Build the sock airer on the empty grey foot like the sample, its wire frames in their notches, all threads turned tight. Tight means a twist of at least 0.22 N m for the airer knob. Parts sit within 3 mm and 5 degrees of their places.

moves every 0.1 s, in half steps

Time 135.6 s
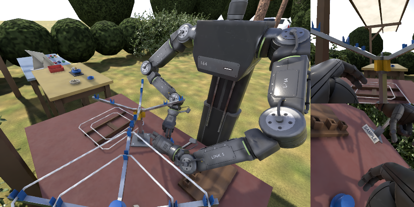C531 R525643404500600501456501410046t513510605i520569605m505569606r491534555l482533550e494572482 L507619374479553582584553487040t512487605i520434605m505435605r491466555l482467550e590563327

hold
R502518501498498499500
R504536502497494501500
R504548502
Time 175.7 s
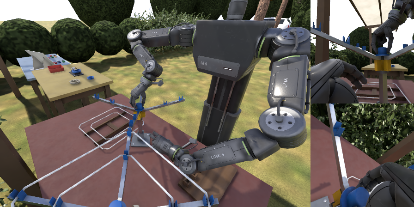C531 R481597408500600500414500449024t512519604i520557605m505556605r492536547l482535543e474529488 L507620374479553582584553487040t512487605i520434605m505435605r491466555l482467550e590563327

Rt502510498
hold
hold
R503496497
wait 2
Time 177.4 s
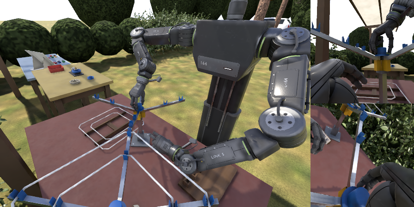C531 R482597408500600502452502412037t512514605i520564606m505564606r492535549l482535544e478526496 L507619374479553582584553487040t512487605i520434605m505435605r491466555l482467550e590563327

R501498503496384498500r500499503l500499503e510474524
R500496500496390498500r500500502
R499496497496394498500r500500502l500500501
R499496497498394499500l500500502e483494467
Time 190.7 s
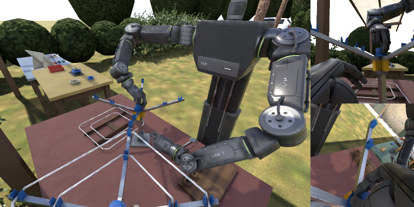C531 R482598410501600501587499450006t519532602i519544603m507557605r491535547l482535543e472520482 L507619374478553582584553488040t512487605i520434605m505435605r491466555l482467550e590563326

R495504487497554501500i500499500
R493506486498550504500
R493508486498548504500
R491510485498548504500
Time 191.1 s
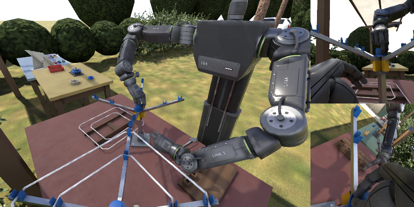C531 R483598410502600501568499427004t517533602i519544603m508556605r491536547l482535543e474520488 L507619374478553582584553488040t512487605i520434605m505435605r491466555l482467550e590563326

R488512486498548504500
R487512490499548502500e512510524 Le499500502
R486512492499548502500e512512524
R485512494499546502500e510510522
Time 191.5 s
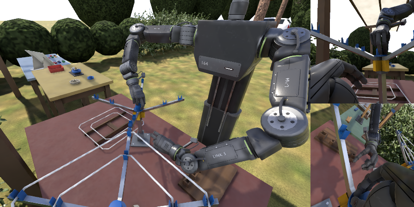C531 R484599409502600500545499411005t517532602i519544603m507556604r491536547l482535543e476521493 L508619374478553582584553488040t512487605i520434605m505435605r491466555l482467550e590563327

R485510494501534503500
hold
hold
R482510497
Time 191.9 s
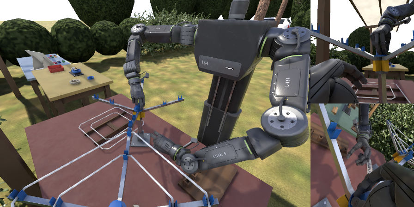C531 R484599409502600500532499405005t517532602i519543603m507556603r491536547l482535543e477522495 L508619374478553582584553488040t512487605i520434605m505435605r491466555l482467550e590563327

hold
Rm498492499
R482506497t497502499i500504501m499495500r500500501l500500501
R482500497t496492502i501513502m499502501r500498505l500499503
R482496497t496483503i502518503m499508502l501497505
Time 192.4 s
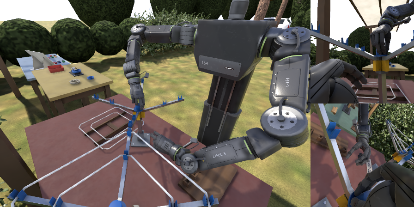C531 R483598408502600500532499405012t517529603i519551604m508558604r492535549l482535544e477522495 L507619374478553582584553488040t512487605i520434605m505435605r491466555l482467550e590563327

R484490498t495482502i501517501m499509501r500498507l500499504
R491482501t494484501i500512500m499507500
R501472503t497492500i500505500m498503500l500500501
R507464503t499498500m498500500l500500501
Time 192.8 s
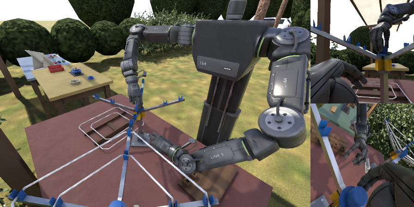C531 R481596408501600500531500405041t512512604i520565605m506566605r492533555l482533548e478521497 L506620374478553582584553488040t512487605i520434605m505435605r491466555l482467550e590563327

R508464501499500502500t500502500r500500501l500500501
R506474500l500500501
hold
Rl501500501
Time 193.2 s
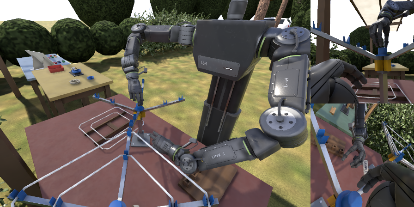C531 R481592408501600500531500405038t512514604i520565605m505565605r492533556l481533549e479520498 L507619374478553582584553488040t512487605i520434605m505435605r491466555l482467550e590563327

hold
hold
hold
Rl500499501
R503498499
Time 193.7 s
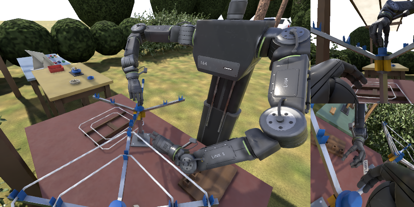C531 R481592408501600500531500405038t512514604i520565605m505565605r492533556l482533550e479520498 L507619374478553582584553488040t512487605i520434605m505435605r491466555l482467550e590563327

R503498497
hold
hold
hold
R503512499
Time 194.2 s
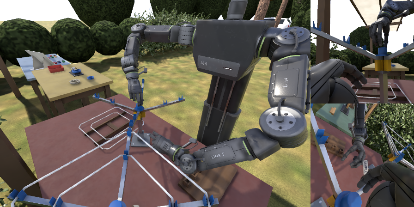C531 R481591408501600500531500405038t512514604i520565605m505565605r492533556l482532550e479520498 L507619374478553582584553488040t512487605i520434605m505435605r491466555l482467550e590563327

R503522499499500502500
R501522498
hold
R503502499
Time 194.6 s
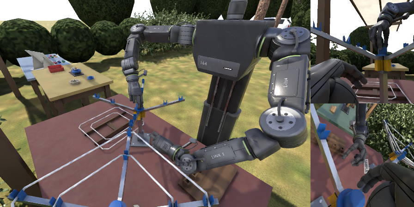C531 R481595408500600500531500405038t512514604i520565605m505565605r492533556l482532550e478521497 L507619374478553582584553488040t512487605i520434605m505435605r491466555l482467550e590563327

hold
hold
R504502500i500499500m500499500
R504508500
R504514502
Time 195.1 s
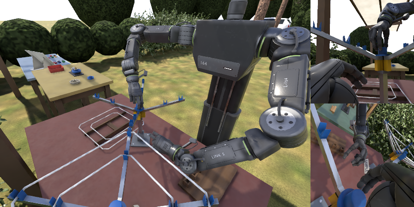C531 R481596408500600500531500405037t512514604i520564605m505564605r492533556l482532550e478521497 L507619374478553582584553488040t512487605i520434605m505435605r491466555l482467550e590563327

R502516501500496500500
R502512501500474500500
R502506501500444500500
R503500499500414500500
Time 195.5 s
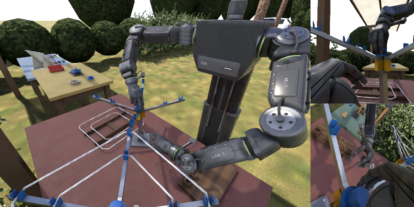C531 R481598408500600500549500413037t512514604i520564605m505564605r492533556l482532550e477522494 L507619374478553582584553488040t512487605i520434605m505435605r491466555l482467550e590563327

R503498499500392500500e471504429
R503496497500380500500
R503496497500374500500
R505496498500374500500e475504394
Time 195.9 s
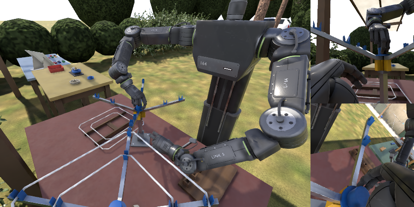C531 R481598408500600500593500464037t512514604i520564605m505564605r492533556l482532550e472523481 L506619374478553582584553488040t512487605i520434605m505435605r491466555l482467550e590563326

R504498500500374500500e478490385
R504498500499374502500e484468381
R502498501501374503500e494452374
R502498501501374503500e504434372
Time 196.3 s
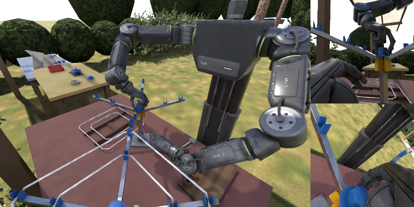C531 R482598407501600499593500537037t512514604i520564605m505564605r492533556l482532550e469519463 L507619374478553582584553488040t512487605i520434605m505435605r491466555l482467550e590563327

R502498501501374503500e515426370
R499498502501374503500e525426376
R499496502503376503500e530436397
R498496504503388503500e527452425
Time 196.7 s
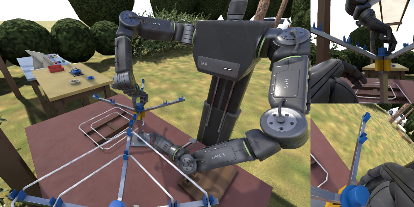C531 R482598407501600499552500585037t512514604i520564605m505564605r492533556l482532550e472507443 L507619373478553582584553488040t512487605i520434605m505435605r491466555l482467550e591563326

R501498503501406503500
R501498503499440502500
hold
hold
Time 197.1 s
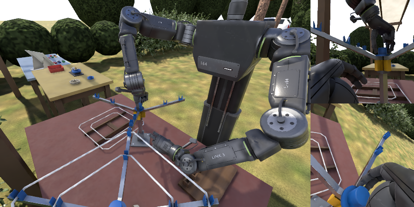C531 R481597408500600499511501599037t512514604i520564605m505564605r492533556l482532550e474504437 L507619374478553582584553488040t512487605i520434605m505435605r491466555l482467550e591563326

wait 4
R501500503
hold
hold
hold
R503498503
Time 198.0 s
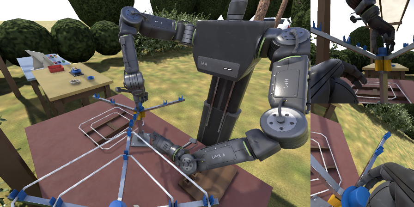C531 R481598408500600499512501599037t512514604i520564605m505564605r492533556l482532550e474504437 L507619374478553582584553488040t512487605i520434605m505435605r491466555l482467550e591563326

R504498506
R504498506503500499500
R503498503
hold
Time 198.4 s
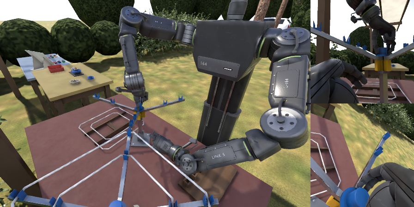C531 R482598408500600500512500599037t512514604i520564605m505564605r492533556l482532550e474504437 L507619374478553582584553488040t512487605i520434605m505435605r491466555l482467550e591563326

hold
hold
Rt500505500i500495500m500495500
hold
Ri500495500m500495500
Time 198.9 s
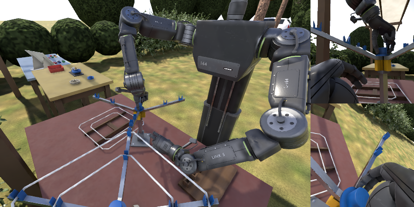C531 R482598408500600501512499599031t512517604i520561605m505561605r492533556l482532550e474504437 L507619374478553582584553488040t512487605i520434605m505435605r491466555l482467550e591563326

Rt500504500i500495500m500495500
Rt500499500i500495500m500495500
Ri500494500m500495500
Rt501506499i499498499m500499499
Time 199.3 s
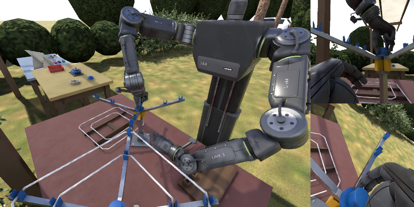C531 R482598408500600501512499599027t512516605i520556606m505556605r492533556l482532550e474504437 L507619374478553582584553488040t512487605i520434605m505435605r491466555l482467550e591563326

Rt501515497i499497499m500498499r500500498l500501498
Rt502522495i499495498m500495498l501500498
Ri499492498m500493497r500500497
Ri499489497m500491496l501500498
Rm500490496r500500498
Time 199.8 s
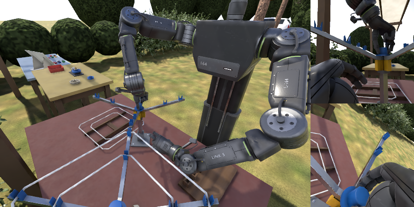C531 R481598408500600501512499599024t513520604i520557605m505557605r492533553l483533548e474504437 L507619374478553582584553488040t512487605i520434605m505435605r491466555l482467550e591563326

R502500501499508502500m500491497r500500498l500500498
R502502501499522502500r500500498l500500498
R502506501500534500500e497510503
R501508503498542499500r500500498l500501498
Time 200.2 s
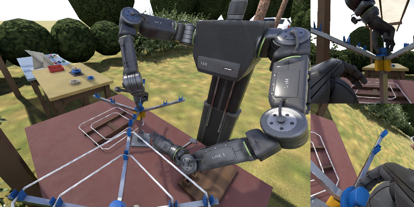C531 R482598408500600501521499598023t511520604i521556605m506556605r492533551l482533546e474505438 L507619374478553582584553488040t512487605i520434605m505435605r491466555l482467550e591563326

R501510503498544499500
R501512503500544500500
R501512503500544500500t507518495i498492498r500501498l500501498
R501512503500546500500e494514515
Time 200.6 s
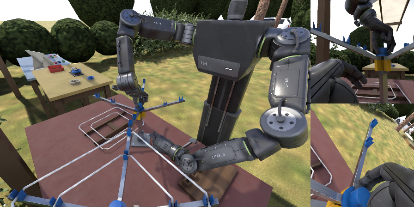C531 R481598408500600500545500589022t507521604i521555605m506556605r492533549l482534544e472506441 L507619374478553582584553488040t512487605i520434605m505435605r491466555l482467550e590563327

R502512501500538500500t511518495m499491497
R502512501500524500500t513518495r500501499
Rt515518496
Rt509517496
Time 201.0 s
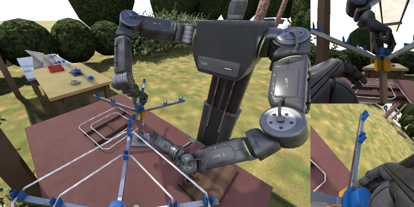C531 R481598408500600500559500581021t504521603i521554605m506557605r492535547l482535543e472507443 L507619374478553582584553488040t512487605i520434605m505435605r491466555l482467550e590563327

hold
Rr499501500
hold
R502510501500526500500
R504510502500564500500
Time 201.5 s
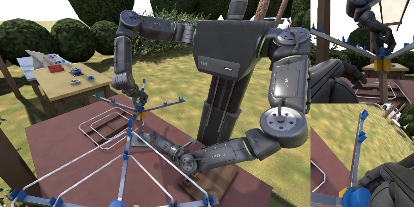C531 R481598408500600500561500579021t503521603i521554604m506557605r491535547l482535543e472507443 L507619374478553582584553488040t512487605i520434605m505435605r491466555l482467550e590563327

R502510501500574500500
R502510501500554500500
R503510499
hold
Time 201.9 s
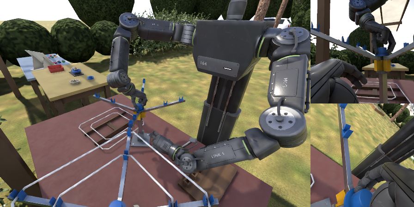C531 R481599409501600501583499556020t498522602i521551604m506558604r491535547l482535543e470509449 L507619374478553582584553488040t512487605i520434605m505435605r491466555l482467550e590563327

hold
hold
R503506497t515515498i499497499m499491498r500501499
R503500497t507507500i499499500m499496499
R503494497t499500500i500501500m500500501r500499500
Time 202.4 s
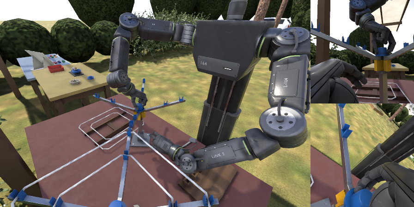C531 R481599409501600501583499556020t498522602i521551604m507558605r491536547l482535543e470509449 L507619374478553582584553488040t512487605i520434605m505435605r491466555l482467550e590563327

R505488498t500499500m500501500r500499500
R505478498t500498500i500502500m500501500
R505470498t500498500i500502500m500501499
R504464500t500496500i500503500m500503500
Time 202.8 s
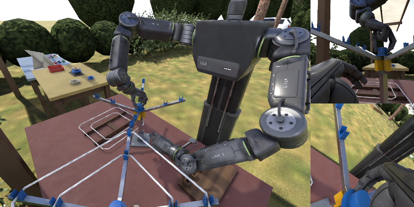C531 R481596408500600501583499555025t498519602i522555605m507560605r491535547l482535543e470508451 L506619374478553582584553488040t512487605i520434605m505435605r491466555l482467550e591563326

R504466502t507494501i500509500m499506500r500500501l500500502
R502476501t511495502i499510501m499504501r500499505l500499503
Rt511497502i499507501m499502500r500499504l500498505
Rt508499501l500499503
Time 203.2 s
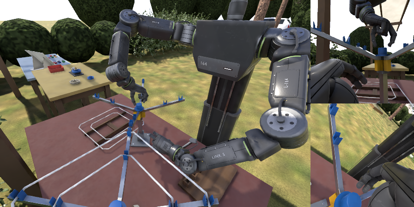C531 R481591408500600500583500555038t507514604i521564605m506565605r491534551l482534546e470506452 L507619374478553582584553488040t512487605i520434605m505435605r491466555l482467550e591563326

Rt505500501r500500502
Ri499500500l501500501
Rt502500500r500500502 L505496504t500499500
Rr500500502l501500501 L508480516
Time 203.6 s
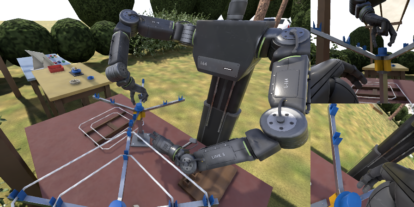C531 R481591408500600501583500555038t512514605i520564605m506564605r491534553l482533548e470506452 L507619374478553582584553488040t512487605i520434605m505435605r491466555l482467550e591563326

Rl500500501 L514460534
Rr500500502l500500501 L522434557
Rl500500501 L528414572501502503500
Rl500500501 L530400579
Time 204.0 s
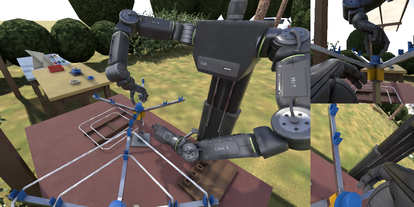C531 R481591408500600501583499555038t512514604i520564605m506564605r491534555l482533549e470506452 L509610382478553582584553488040t512487605i520434605m505435605r491466555l482467550e596560322

L529394581
L529394581
L528398579
Rl501500501 L524416568501500498500
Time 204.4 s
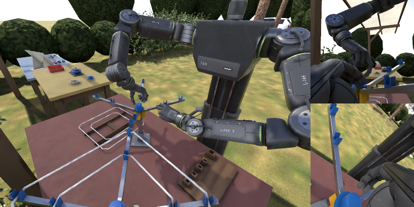C531 R481591408500600501583499555038t512514604i520564605m506565605r491534555l482533549e470506452 L514593395478553582584554488040t512487605i520434605m505435605r491466555l482467550e600556319

L519440553
L512476533
L506506516
L504518506
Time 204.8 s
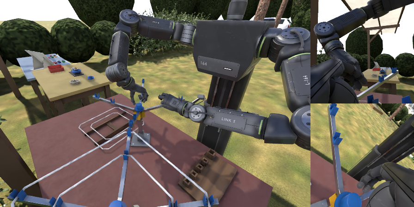C531 R481591408500600501583499555038t512514604i520564605m506564605r491534555l482533550e470506452 L517586402479553582584553488040t512487605i520434605m505435605r491466555l482467550e601557319

hold
L502504501
hold
hold
L503498503
